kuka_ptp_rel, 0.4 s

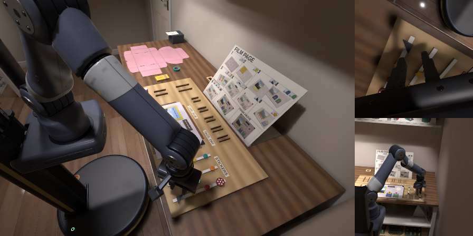R joints 49 47 81 1 52 -94, 386 -369 75, 1 1 -100, -71 70 0, 29. Torso joints 502. Base. Camera 307 -550 594, 25 65 -72, 94 -35 1

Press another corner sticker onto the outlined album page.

PTP_REL {A1 1.77, A2 -0.09, A3 -0.01, A4 0.01, A5 0.10, A6 -1.77}
